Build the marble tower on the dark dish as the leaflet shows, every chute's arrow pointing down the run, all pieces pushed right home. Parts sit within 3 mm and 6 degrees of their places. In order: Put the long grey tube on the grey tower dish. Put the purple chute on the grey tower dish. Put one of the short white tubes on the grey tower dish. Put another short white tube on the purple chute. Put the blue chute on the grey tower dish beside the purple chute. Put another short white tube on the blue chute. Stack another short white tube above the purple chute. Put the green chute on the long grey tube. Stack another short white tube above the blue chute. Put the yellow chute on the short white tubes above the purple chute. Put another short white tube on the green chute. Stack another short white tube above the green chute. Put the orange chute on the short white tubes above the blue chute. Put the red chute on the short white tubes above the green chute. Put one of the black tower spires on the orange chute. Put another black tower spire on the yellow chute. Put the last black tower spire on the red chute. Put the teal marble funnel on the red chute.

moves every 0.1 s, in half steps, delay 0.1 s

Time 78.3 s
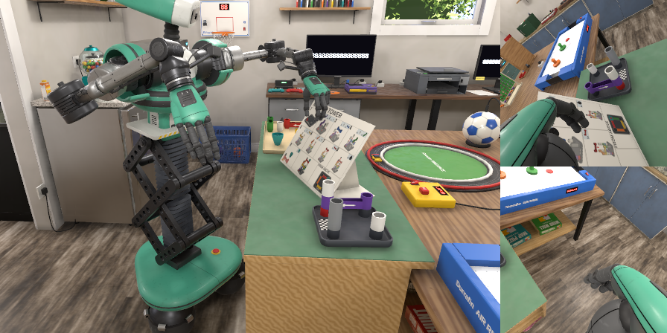C523 R472566444516594531537523410096t515488623i521606624m504606625r487607622l472604602e381549478 L555578566501600498463502593058t515490624i523417626m507417625r490459566l478461560e522535674

L509460626501542502500
L511462627501544502500
L515472629501550502500
L517488628501554502500
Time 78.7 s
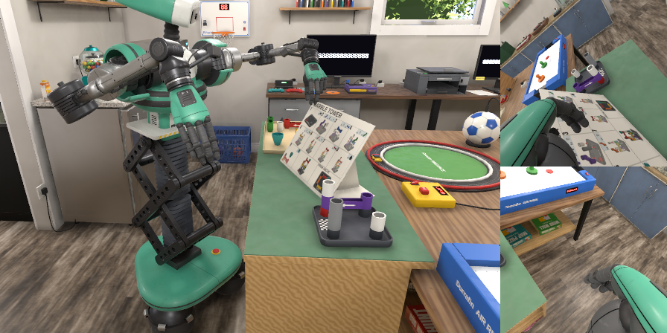C523 R472566444516594531537523410096t515488623i521606624m504606625r487607622l472604602e381549478 L558570594501600498493502600058t515490624i523417626m507417625r490459566l478461560e512539688

L519500624502556503500
L520506618504558502500
L522508613503560501500
L522510606501560502500
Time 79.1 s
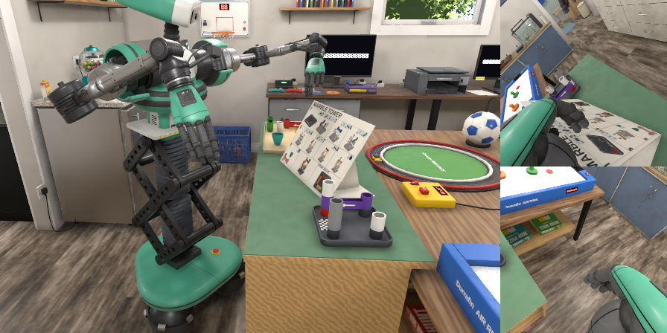C523 R472566444516594531537523410096t515488623i521606624m504606625r487607622l472604602e381549478 L562570620501600499534500594058t515490624i523417626m507417625r490459566l478461560e509540691

L522528596501558502500
L522558588503556501500
L522588581503552501500
L521604575501550502500
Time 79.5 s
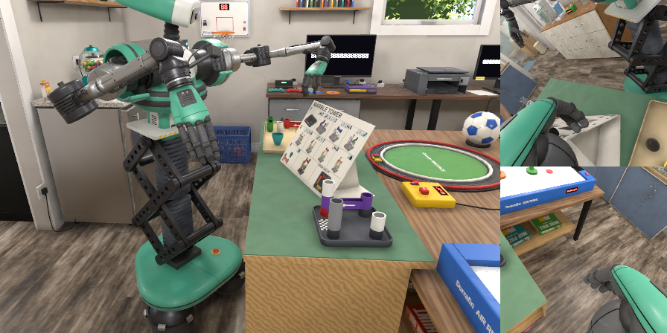C523 R472566444516594531537523410096t515488623i521606624m504606625r487607622l472604602e381549478 L566579641501600499570500572058t515490624i523417626m507417625r490459566l478461560e512540688

L520612571502550499500
L521614568502550499500e529506471
L521610565502550499500e532506462
L523604564502550499500e532512455
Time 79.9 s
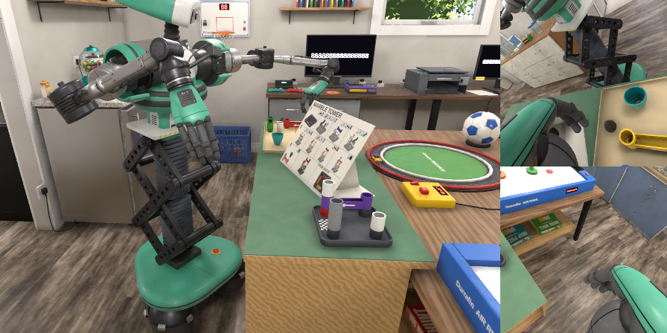C523 R472566444516594531537523410096t515488623i521606624m504606625r487607622l472604602e381549478 L570603656501600500591500542058t515490624i523417626m507417625r490459566l478461560e517542682

L520596559502548499500e531516453
L517584551502542499500
L512556533502528499500
L504526514502514499500
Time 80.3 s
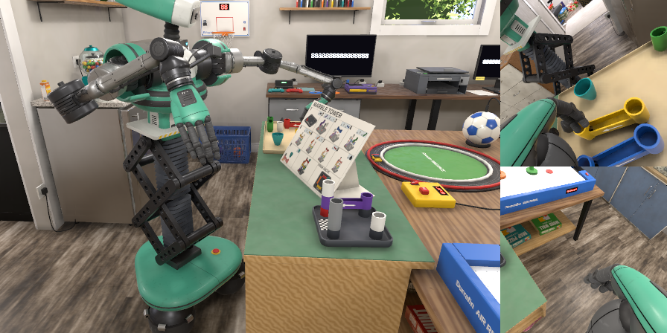C523 R472566444516594531537523410096t515488623i521606624m504606625r487607622l472604602e381549478 L574623668500600500599500510058t515490624i523417626m507417625r490459566l478461560e523546673

hold
hold
L501502502t500499500
L501518502t500494500i500506500m500506500
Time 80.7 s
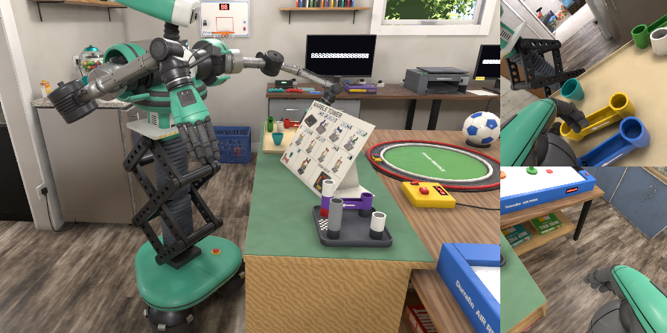C523 R472566444516594531537523410096t515488623i521606624m504606625r487607622l472604602e381549478 L574624669501600501600499506057t515490624i523417626m507417625r490459566l478461560e523547672

L501536502t500488500i500511500m500512500
L501544502t500488500i500511500m500512500
L501542502t500489500i500512500m500512500
L501536502t500490500i500511500m500510500
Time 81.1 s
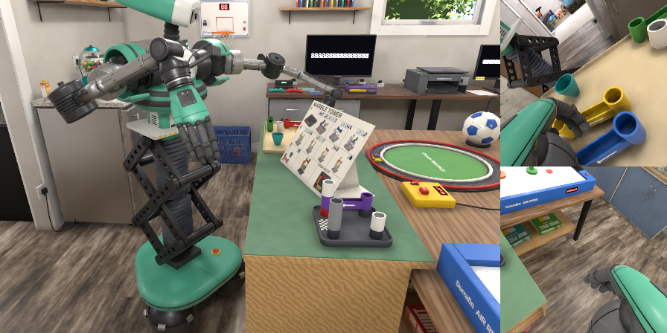C523 R472566444516594531537523410096t515488623i521606624m504606625r487607622l472604602e381549478 L575632669501600501600499506035t515478625i523428626m507429625r490459566l478461560e525551668

L502528499t500492500i500506500m500505500e501528487
L502516499t500496500i500505500m499500500e498522497
Lt501487496i499509497m499508497r500500498l500500499
Lt503473489i498516494m499515493r500500497l501500497
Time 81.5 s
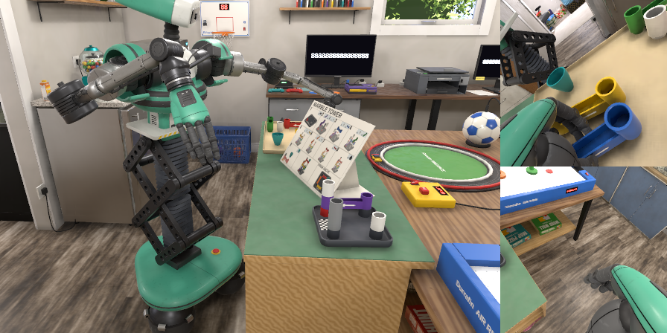C523 R472566444516594531537523410096t515488623i521606624m504606625r487607622l472604602e381549478 L575637669501600501600499507024t515473625i524434626m506434626r490459566l478461560e525555666

Lt504467485i497519493m499518492
Lt504468486i498517494m499516493r500500497l501499497
Lt504465485i498519493m499518493r500500497l501500498
L500496500l500500498
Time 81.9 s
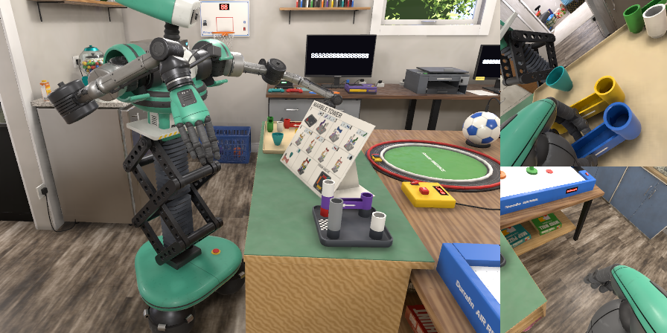C523 R472566444516594531537523410096t515488623i521606624m504606625r487607622l472604602e381549478 L575637669501600501600499506020t515471624i523436625m505436625r490459563l479460556e525555666

L500478500t504467487i497518494m500517493r500500497l500500498
L499456498500498500500t503470488i497516494m500515493l500500498
L501430487500484500500t503474490i498514495m500513494r500499497l500499498
L502408474500466500500t502477492i498512496m500511495r500499497l500499498
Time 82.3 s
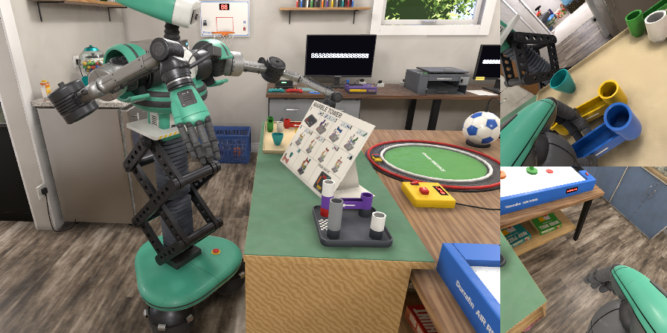C523 R472566444516594531537523410096t515488623i521606624m504606625r487607622l472604602e381549478 L575631669501600501600499508021t515472624i523436625m506436625r490459560l479460554e524551671

L503396465500454500500t502479493i498511497m500510496l500499498
L504394459500448500500t502480494r500499498
L505394453498444501500i499511497l500499499
L506392451498444501500r500499499
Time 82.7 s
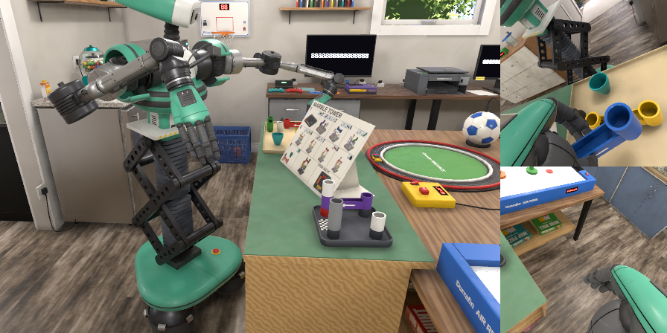C523 R472566444516594531537523410096t515488623i521606624m504606625r487607622l472604602e381549478 L576608660502600501590498543021t515472624i523436626m507436625r490458557l478459552e520544678

L505388449498444501500
L505386446500444500500r500499499
L505388442500444500500t502478493
L505394439498444501500t503477493i498511496
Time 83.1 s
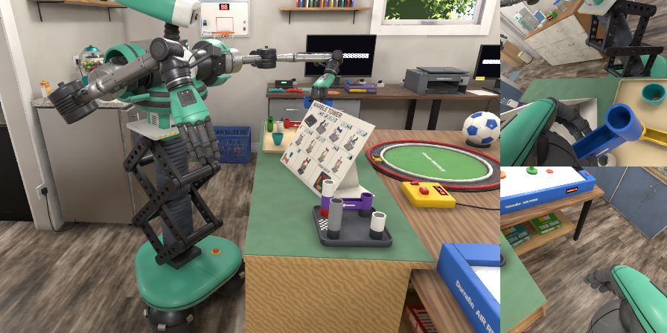C523 R472566444516594531537523410096t515488623i521606624m504606625r487607622l472604602e381549478 L578584649501600501565498576021t515473624i524437626m507436625r490457556l478458551e516540683

L508412432498444501500
L510432424500444500500i498512496
L512450409499444498500t503476492m499511495
L513466396497446499500t503475492i498513496m499512495e505490497
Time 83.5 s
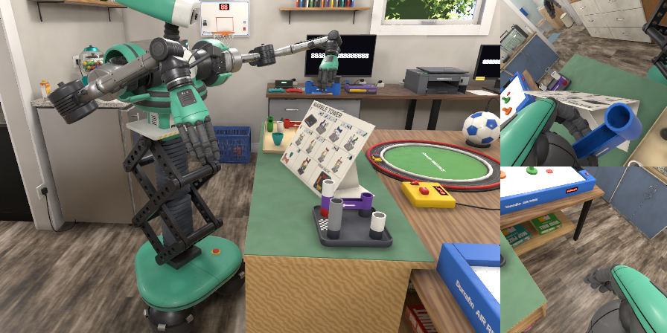C523 R472566444516594531537523410096t515488623i521606624m504606625r487607622l472604602e381549478 L580566633501600501528499596021t515472624i523436625m507436625r490457556l478458551e516538684

L513478389497456499500e515488483
L512486391499468498500t502475491e523488470
L511494411500482500500e524490467
L509496437500492500500e520492472
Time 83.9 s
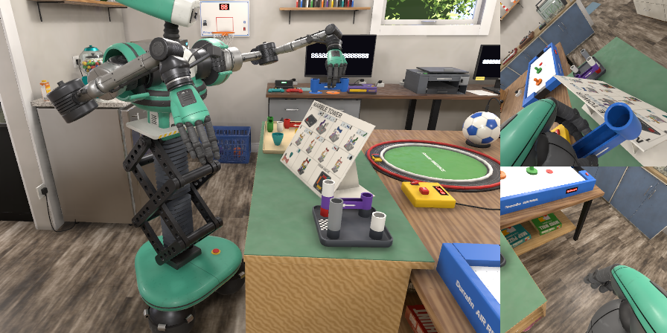C523 R472566444516594531537523410096t515488623i521606624m504606625r487607622l472604602e381549478 L582561610501600500499500600021t515472624i523436626m506436625r490457556l478458551e520536678

L505500468t502476492m499511496e510496486
hold
hold
Lt502478493i499512496
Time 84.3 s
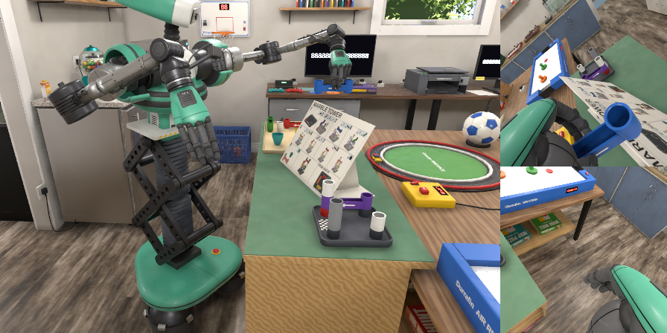C523 R472566444516594531537523410096t515488623i521606624m504606625r487607622l472604602e381549478 L583561603501600500497500600021t515472624i523436626m506436625r490457556l478458551e521535676

hold
Lt502479493m500510496
Li498511496 B502498500
B507491500
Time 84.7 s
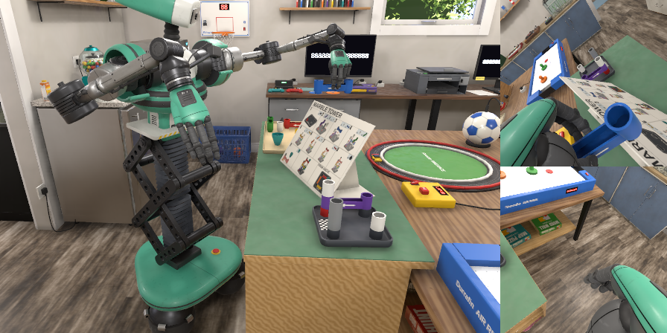C523 R472566444516594531537523410096t515488623i521606624m504606625r487607622l472604602e381549477 L583561603501600500497500600021t515472624i524436626m506436625r490457556l478458551e521535675

L499498498500500500500 B514480500
Lt502477492i499512496m500511495 B521471500
L497498485t502475492i499513496m500512495 B528463500
Lt502475491 B532457501
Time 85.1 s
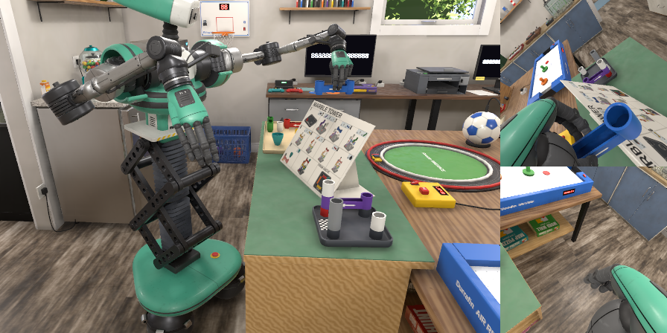C523 R471565433516594530537523410096t515488623i521606624m504606625r487607622l472604602e381549463 L583561592501600499497501600021t515472624i524436625m507436625r490457556l478458551e521535661

Lm499512495 B535453501
Lt502476492 B536452500
B535452500
B533455501
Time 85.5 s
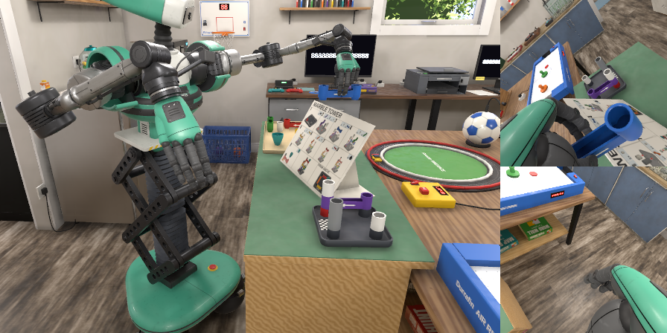C523 R471566406516594531537523410096t515488623i521606624m504606625r487607622l472604602e380549437 L582561566501600500497500600021t515472624i524437625m507436625r490457556l478458551e520535635

Lt502477493m499511496 B529461501
B523469500
Lt502478493i498511496m499510496 B517478500
Lt502479493i498511497 B509488500
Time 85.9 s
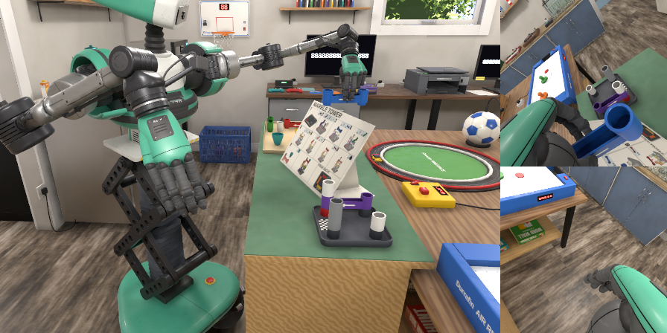C523 R471566386516594531537524410096t515488623i521606624m504606625r487607622l472604602e380549419 L581561546501600500497500600021t515473624i524437625m507436625r490457556l478458551e519535618

hold
Lt502478493
L499498506i498512496
hold
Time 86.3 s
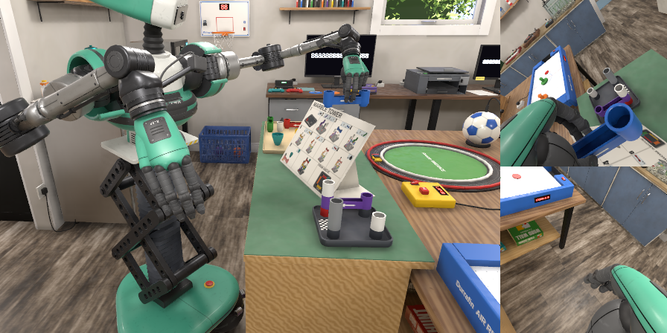C523 R471565385516594531537523410096t515488623i521606624m504606625r487607622l472604602e380549418 L581561545501600499496501600021t515472624i524436626m507436625r490457556l478458551e519535617

hold
hold
hold
hold
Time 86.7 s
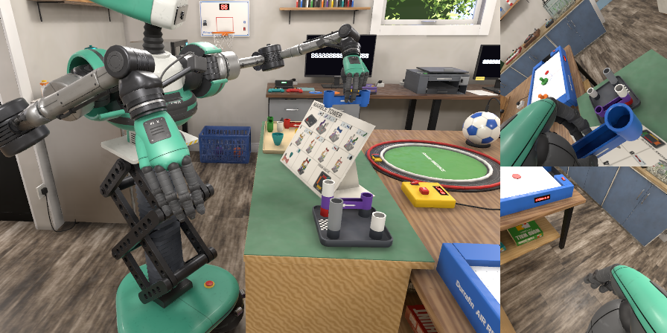C523 R471566384516594531537524410096t515488623i521606624m504606625r487607622l472604602e380549418 L581561544501600500496500600021t515472624i524437626m507436625r490457556l478458551e519535617

L500488488500492500500
L502478470500482500500
L504480447500468500500
L507488431500456500500
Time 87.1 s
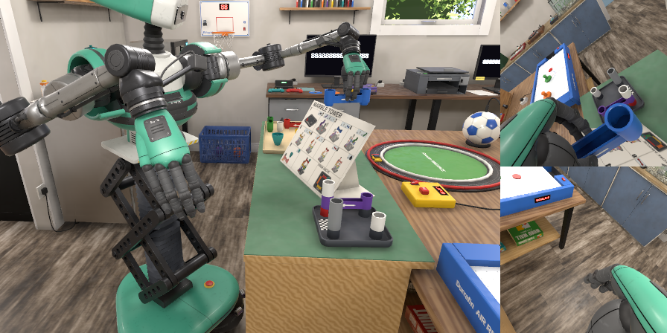C523 R471566385516594531537523410096t515488623i521606624m504606625r487607622l472604602e380549418 L582558540501600500487500599021t515472624i524437626m507436625r490457556l478458551e520534615

L508498418500448500500
L508506411499444498500
L508514406499442498500
L508518406499442498500e523482444
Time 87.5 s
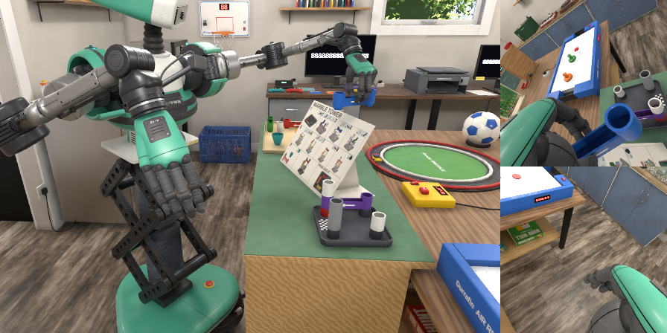C523 R471566385516594531537523410096t515488623i521606624m504606625r487607622l472604602e380549418 L583559522500600500450500587021t515472624i524437626m507436625r490457556l478458551e524532607

L508522406499442498500e523480432
L509528408499442498500e522482421
L509556412499444498500e519492416
L508582418499448498500e514504416
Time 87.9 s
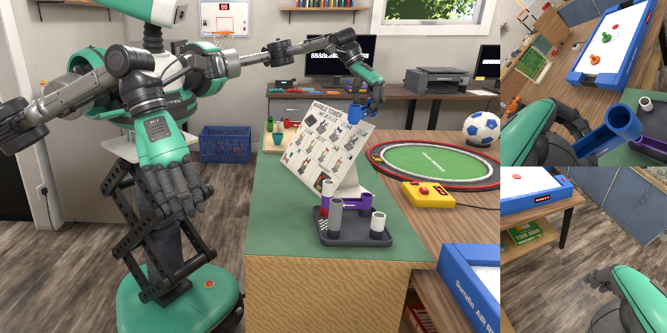C523 R470566385516594531537523410096t515488623i521606624m504606625r487607622l472604602e380549418 L585565502500600499419500558021t515472624i524437626m507436625r490457556l478458551e528529590

L508602425500452500500t503479493i498511496e512516409
L506610429502454499500
L505612432501456497500
L506604436499460498500t503477492i498512496m499511495
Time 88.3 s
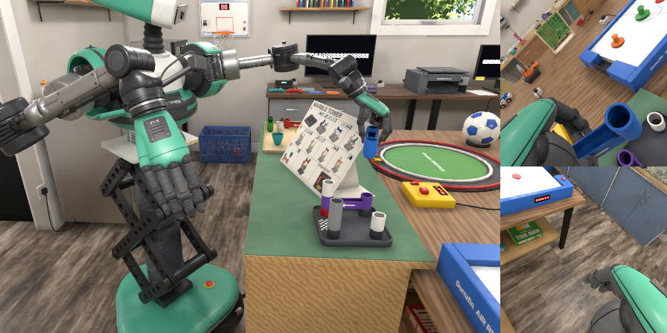C523 R471566385516594531537523410096t515488623i521606624m504606625r487607622l472604602e380549418 L586587485499600500404499526021t515472624i523436625m507436625r490457556l478458551e530534569

L505586449499466498500t503475492i498513496m499512495
L503564465501474497500t503474491i498514495
L502534482501486497500
L499510496500496500500t502474491
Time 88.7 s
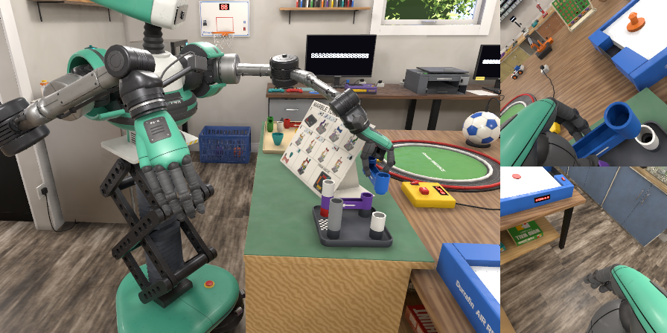C523 R471566385516594531537523410096t515488623i521606624m504606625r487607622l472604602e380549418 L587604475499600499400499504021t516472624i523436625m506437625r490457556l478458551e527541554

hold
hold
L502522499500502500500
L502542496500504500500e498516489
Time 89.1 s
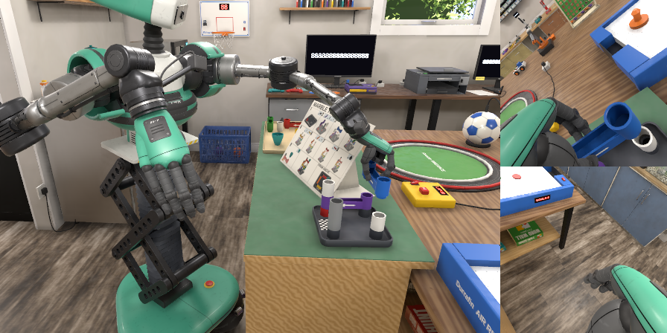C523 R471566385516594531537523410096t515488623i521606624m504606625r487607622l472604602e380549418 L587605475499600499400499504021t515472624i523436625m506437625r490457556l478458551e527542553

L501550497t502475492i499513496e496514491
L499546498500502500500e496518491
L499538498
L500528500
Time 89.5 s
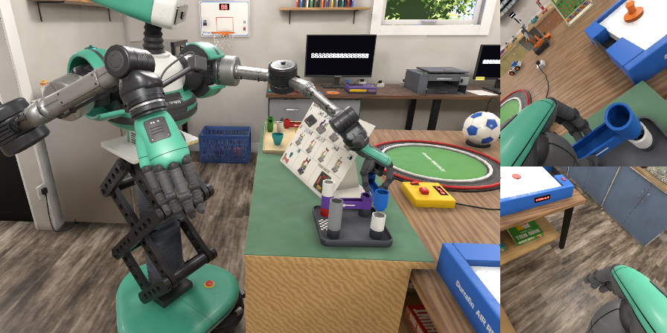C523 R471566385516594531537523410096t515488623i521606624m504606625r487607622l472604602e380549418 L587616474499600500400499506021t515472624i524436625m506437625r490457556l478458551e525546551

L501522502t502477492i498512496m500511496
L500518500t502478493m500510496
L500512500t501478493
L500508500
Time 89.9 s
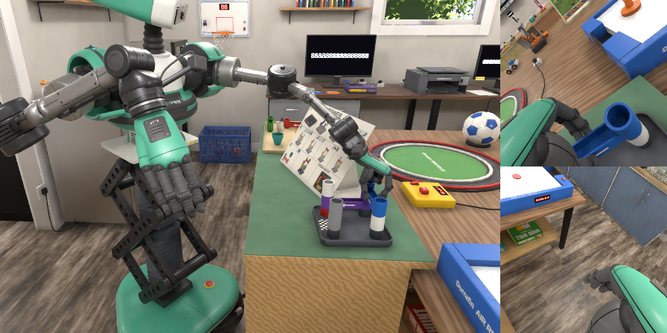C523 R471566385516594531537523410096t515488623i521606624m504606625r487607622l472604602e380549418 L587621474499600499400499506021t515472624i523436625m507436625r490457556l478458551e525549550

L498508501
hold
Lt501477492
hold
Lt501482495i499510497m499508497
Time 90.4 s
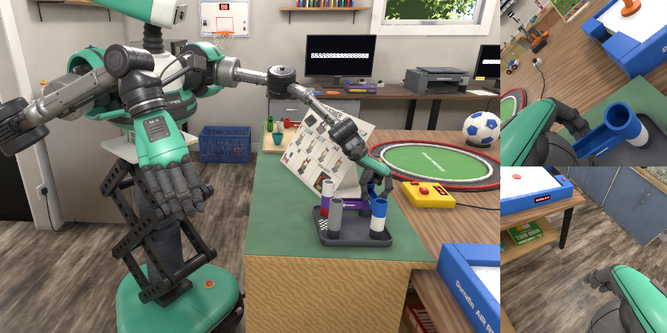C523 R470566385516594531537523410096t515488623i521606624m504606625r487607622l472604602e380549418 L587621474499600499400499506023t515473624i524435625m507436625r490457556l478458551e525549550

L498506501t500494499i500503499m500503499
L498504501t500501500i500499500m500499500
Lt500501500i500499500m500499500
L498502501t500502500i500498500m500498500
L498498501t500502500i500498500m500498500
L500492500t500505500i500494500m500494500r500501501l500501501
L501478504t500510500i500489500m500489500r500501502l500500503
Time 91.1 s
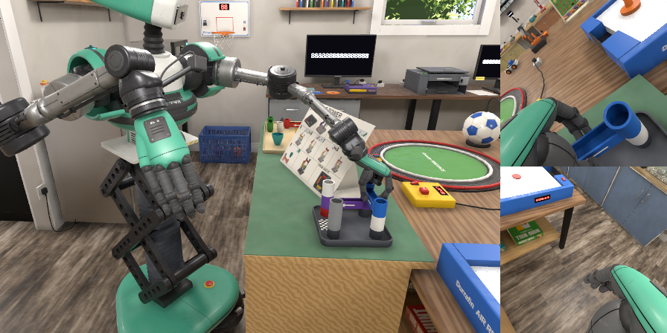C523 R471566385516594531537523410096t515488623i521606624m504606625r487607622l472604602e380549418 L587621474499600499400499506029t515476624i524432626m507432625r490457556l478458551e525549550

L500460512t500513500i500486500m500485500r500502506l500501504
L502438528r500501504l501503504
L501420545t500505500r500502504l501502505e520452559
L504408560r500502503e517446573
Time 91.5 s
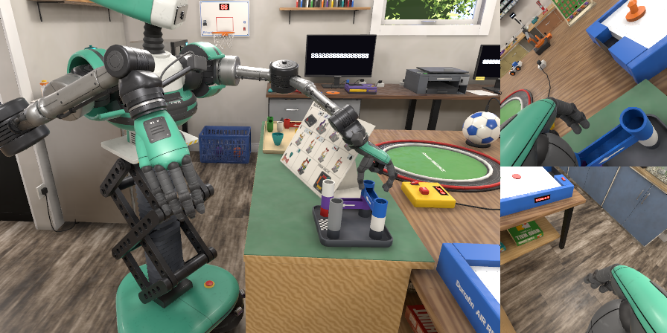C523 R471566385516594531537523410096t515488623i521606624m504606625r487607622l472604602e380549418 L587608480500600499400500506055t515488624i524419626m507418625r490459561l478461556e528542559

L505402569i500499500r500501503
L502400573l500500502
L502402575r500500502
L504402579r500500502
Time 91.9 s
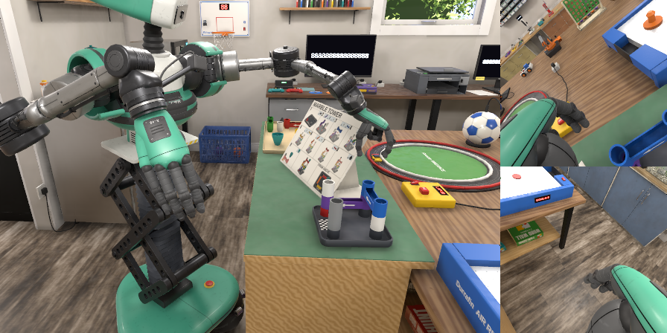C523 R471566385516594531537523410096t515488623i521606624m504606625r487607622l472604602e380549418 L588587495500600499400500506056t515489624i524418626m507417625r490461564l478461559e530533577

L505408580e490466576
L505420588r500499501
L506438599
L506462611502500499500
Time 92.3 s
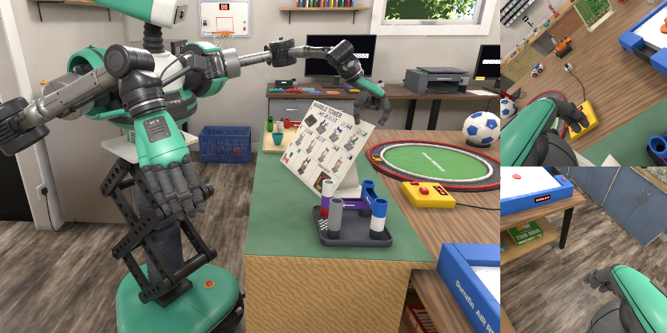C523 R470566385516594531537523410096t515488623i521606624m504606625r487607622l472604602e380549418 L590569514500600499400500506056t515489624i524418626m507417625r490460566l478461560e528528594

L506482618
L507492615
L504496605
L503498582
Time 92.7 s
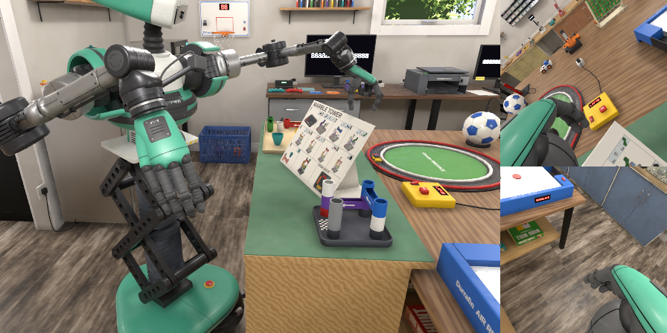C523 R471566385516594531537523410096t515488623i521606624m504606625r487607622l472604602e380549418 L591566539501600500400502506056t515489624i524418626m507417625r490460566l478461560e521532613

L503498555
L502500528
L501500509
hold
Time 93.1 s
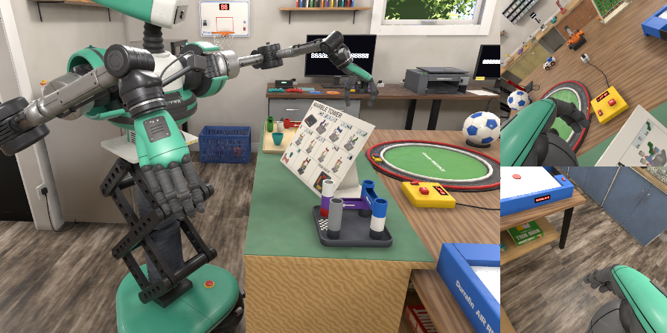C523 R470566385516594531537523410096t515488623i521606624m504606625r487607622l472604602e380549418 L592566547501600500400501506056t515489624i524418626m507417625r490460566l478461560e518534618

hold
hold
B496505500
B490514500
B483522500
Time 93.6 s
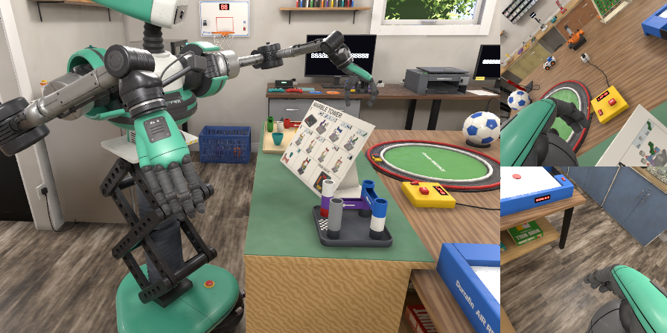C523 R471567386516594531537524410096t515488623i521606624m504606625r487607622l472604602e380549422 L592566547501600501400501506056t515489624i524418626m507417625r490460566l478461560e518534621

B478528500
B475532500
B476533500
B478529500
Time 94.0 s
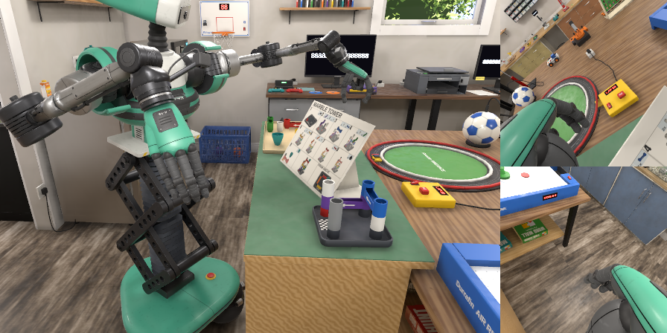C523 R471565403516594531537523410096t515488623i521606624m504606625r487607622l472604602e380549438 L592566565501600500400501506056t515489624i524418626m507417625r490460566l478461560e519534638

B483523499
B489515500
L498498494500502500500
hold
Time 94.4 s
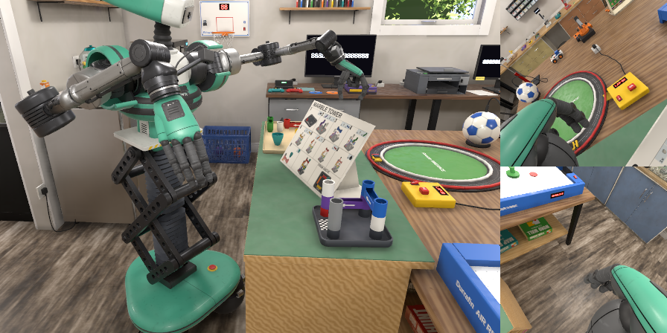C523 R471565414516594530537523410096t515488623i521606624m504606625r487607622l472604602e380549447 L593566576501600499400501506056t515489624i524418626m507417625r490460566l478461560e519534646

hold
hold
hold
L500490519500504500500
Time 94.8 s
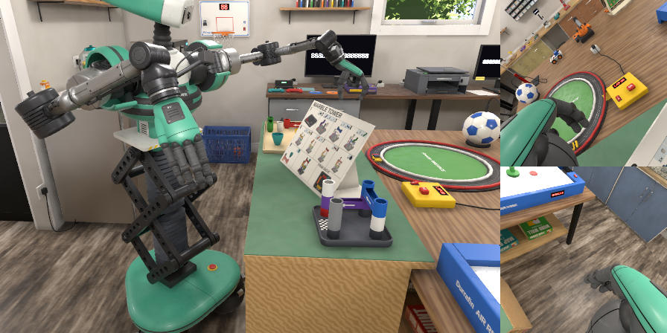C523 R471566413516594531537524410096t515488623i521606624m504606625r487607622l472604602e380549447 L592566575501600500400501507056t515489624i524418626m507417625r490460566l478461560e519534646

L502480532500508500500
L505484559500514500500
L507496587500522500500
L508512610500528500500
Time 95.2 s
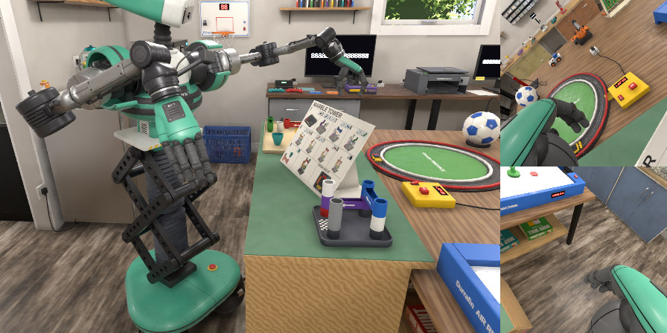C523 R471566413516594531537523410096t515488623i521606624m504606625r487607622l472604602e380549447 L594563585501600500401501515056t515489624i524418626m507417625r490460566l478461560e513537654

L509524619500528500500
L510540613500528500500
L508558603500526500500
L507580587500522500500
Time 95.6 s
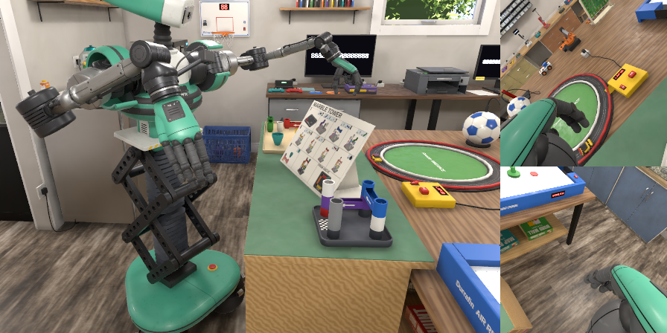C523 R471566413516594531537523410096t515488623i521606624m504606625r487607622l472604602e380549447 L596570610502600500406501535056t515489624i524418626m507417625r490460566l478461560e502542665

L505594576500520500500e467520519
L507600572500518500500e476518514
L506600570500516500500e484516508
L505602569500516500500
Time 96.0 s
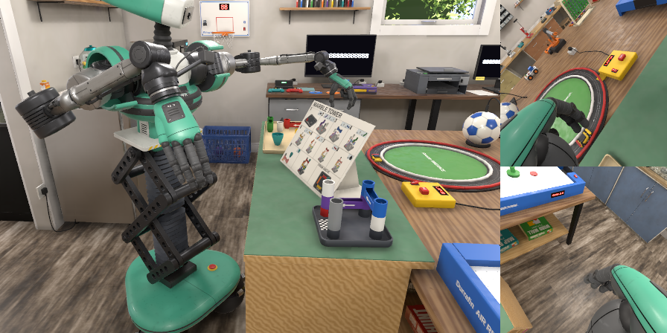C523 R471566413516594531537523410096t515488623i521606624m504606625r487607622l472604602e380549447 L597591627501600500413501548056t515489624i524418626m507417625r490460566l478461560e497546668

L503602567500518500500
L505600562500516500500
L505594554500514500500
L504576546502512499500
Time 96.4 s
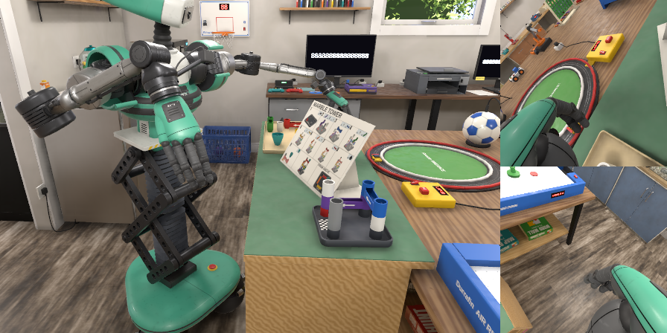C523 R471566413516594531537523410096t515488623i521606624m504606625r487607622l472604602e380549447 L598613641500600500419500558056t515489624i524418626m507417625r490460566l478461560e499546666

L502556532502508499500
L501530516
L501508504
hold
